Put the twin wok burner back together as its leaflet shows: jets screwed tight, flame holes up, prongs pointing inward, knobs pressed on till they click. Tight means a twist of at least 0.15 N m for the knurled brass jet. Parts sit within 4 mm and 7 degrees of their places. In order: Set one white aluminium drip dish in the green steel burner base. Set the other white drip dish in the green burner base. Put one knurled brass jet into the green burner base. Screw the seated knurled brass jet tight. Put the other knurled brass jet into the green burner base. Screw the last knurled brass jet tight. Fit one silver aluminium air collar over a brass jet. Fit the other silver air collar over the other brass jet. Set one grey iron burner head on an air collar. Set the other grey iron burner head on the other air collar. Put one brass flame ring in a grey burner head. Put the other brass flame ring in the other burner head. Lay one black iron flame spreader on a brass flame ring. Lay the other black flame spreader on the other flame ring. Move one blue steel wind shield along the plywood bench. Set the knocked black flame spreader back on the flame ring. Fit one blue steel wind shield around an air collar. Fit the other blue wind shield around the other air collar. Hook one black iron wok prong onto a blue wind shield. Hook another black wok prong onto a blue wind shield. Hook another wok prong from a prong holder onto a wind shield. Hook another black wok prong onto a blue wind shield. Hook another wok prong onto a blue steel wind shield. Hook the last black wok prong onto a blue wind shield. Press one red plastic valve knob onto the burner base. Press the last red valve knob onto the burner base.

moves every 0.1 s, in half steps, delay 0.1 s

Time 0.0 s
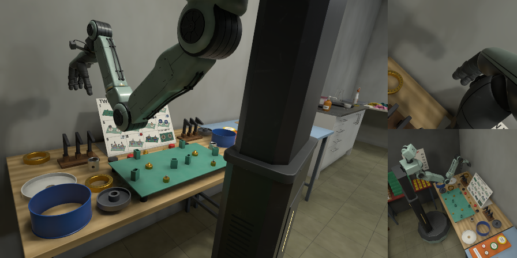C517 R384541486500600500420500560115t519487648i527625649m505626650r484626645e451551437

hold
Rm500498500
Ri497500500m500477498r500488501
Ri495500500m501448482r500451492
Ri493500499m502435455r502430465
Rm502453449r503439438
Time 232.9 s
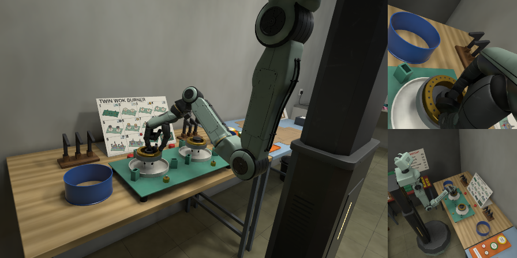C517 R469590465494600500400494499013t519533649i521577650m508553589r487549580e553574414

Ri500496500
Rt500504499i500498499r500500499
Rt501509498i501494498m500500498r500500498
Rt501514497i502490497m500500496r500500496
Rt501517496i502487496
Ri502487496m500500496r500500496
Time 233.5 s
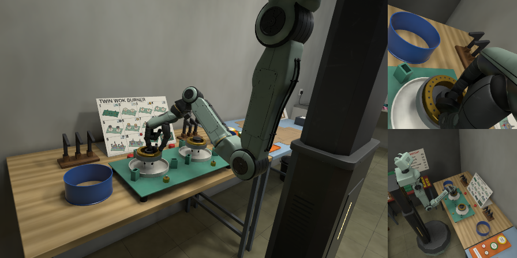C517 R469590466494600500400494499011t520533649i521574650m508553587r487549578e553574414

Rt502517496i502487496m500500496r500500497
Rt502517496m500500496r500500497
Rm500500496r500500497
Rm500500496r500501497
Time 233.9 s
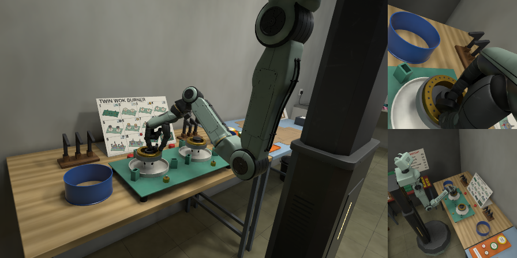C517 R469590466494600500400494499011t519533649i521573649m508553582r487549574e553574414

Rr500501497
Rm500500497r500501497
Rm500501497r500501497
hold
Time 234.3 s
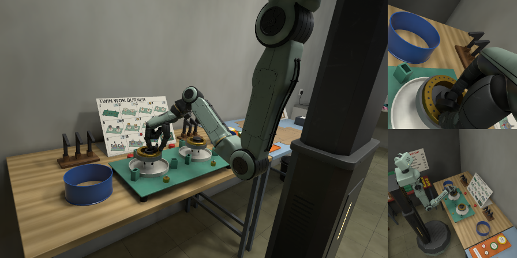C517 R469590466494600500400494499011t519533649i522573649m508553578r487550570e553574414

Rr499501498
Rr499501499
hold
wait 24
R498494499
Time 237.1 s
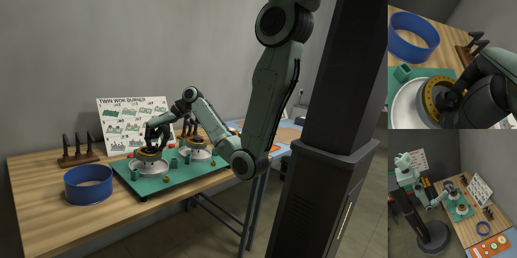C517 R469590466494600500400494499011t519533649i522573649m508554576r486551567e553574414

R500484500
R500474500t501515496i501490497
R500472500t501514496i502488496
R500470500i502487496
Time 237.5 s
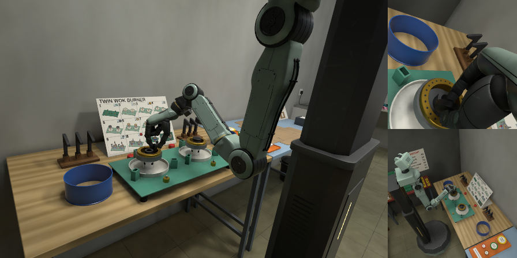C517 R469586465493600500400493499006t519537648i521572649m508554576r486551567e552574415

R500472500
R499478502
R500490500
hold
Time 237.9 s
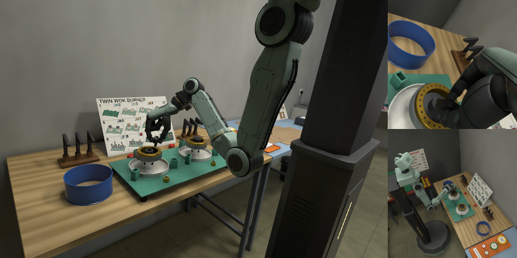C517 R469581466493600500400493499006t519538648i522572649m508554576r486551567e550574417

hold
R506502522500502491500
R511506544500504485500
R516508564499504478500
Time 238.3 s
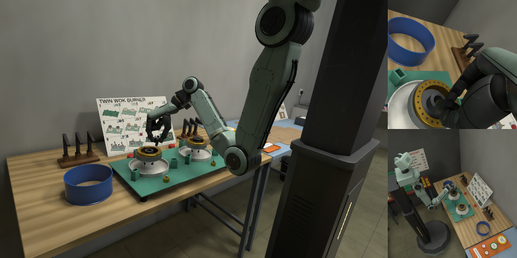C517 R470582469498600500400498500006t519538648i522572649m508554576r486551567e549574419

R520512574499506473500
R520516574499508471500
R521524568499508471500
R516534559499506471500
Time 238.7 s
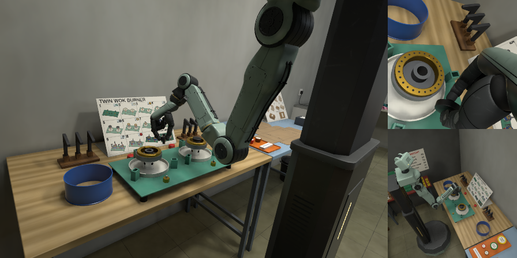C517 R475585484517598498402517505006t519538648i522572649m508554576r486551567e541571431

R511544550499506471500
R510552543499508471500
R507556538501508472500
R506552531500506474500
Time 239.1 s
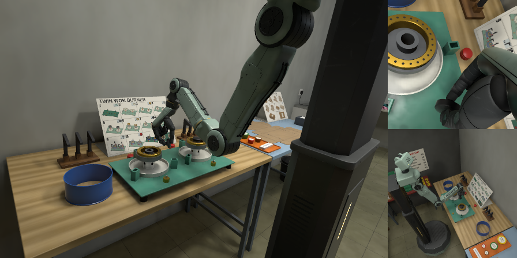C517 R479596495538592494408539510006t519538648i522572650m508554576r486551567e534567439

R507546525500504480500
R504536517500502489500
R500528509502502494500t502512497i502486495
R499526502
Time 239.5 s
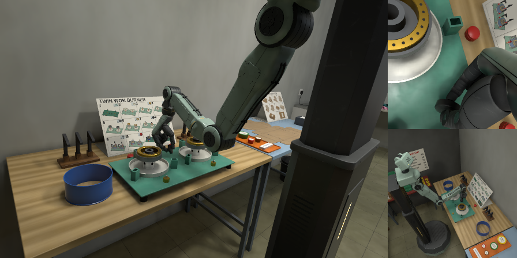C517 R481605500550586492415551512006t519538648i522572650m508554576r486551567e531565442

R500526500
R500516500
hold
hold
